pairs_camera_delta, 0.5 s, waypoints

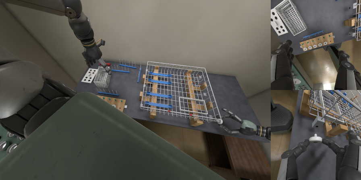R 619 228 644, -66 -7 75, 15 -99 3, 34, tips 0 -27 145, 23 90 139, 0 25 146, -23 90 139. L -218 -138 556, 0 53 85, 84 45 -29, 126, tips 0 76 145, 23 -74 147, 0 -74 147, -23 -74 147. Base. Camera 735, 0 -53 -85

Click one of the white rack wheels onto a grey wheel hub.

R: position x=-6 y=-2 z=+2 rotation rx=+0.0 ry=-0.1 rz=-0.2 grip=-15 thumb thumb_x=+0 thumb_y=+4 thumb_z=-1 index index_x=+0 index_y=+0 index_z=+0 middle middle_x=+0 middle_y=-5 middle_z=-2 ring ring_x=+0 ring_y=+0 ring_z=+0 | L: position x=+0 y=+0 z=+0 | base forward=+0 left=+0 turn_left=+0.0
